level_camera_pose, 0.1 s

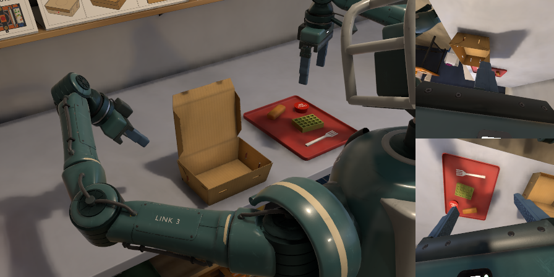R 267 558 1171, 0 100 0, -51 0 -86, 110. L -146 633 959, 60 75 29, -44 1 90, 0. Base. Camera 789, 0 55 84, 100 0 0
R567639543500600500449500414110 L463658490560575529456501590000 B500500500

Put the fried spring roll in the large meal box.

B523476499
